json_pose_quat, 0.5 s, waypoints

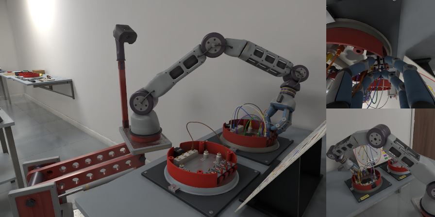R 764 -404 77, -52 -14 -84, 24 -97 1, 20, tips 18 -19 145, 18 17 149, -18 8 147, -18 -8 147. Base. Camera 22 -1037 414, 34 90 -27, 93 -36 -2
{"arm": {"position": [0.764, -0.404, 0.077], "rotation": [0.040, 0.953, 0.112, -0.278], "gripper": 0.020, "thumb": [0.018, -0.019, 0.145], "index": [0.018, 0.017, 0.149], "middle": [-0.018, 0.008, 0.147], "ring": [-0.018, -0.008, 0.147]}, "base": [0.000, 0.000, 0.000]}

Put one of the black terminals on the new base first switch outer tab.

{"arm": {"position": [0.761, -0.401, 0.073], "rotation": [0.039, 0.951, 0.117, -0.283], "gripper": 0.000, "thumb": [0.018, -0.006, 0.148], "index": [0.018, 0.006, 0.145], "middle": [-0.018, 0.008, 0.146]}, "base": [0.000, 0.000, 0.001]}
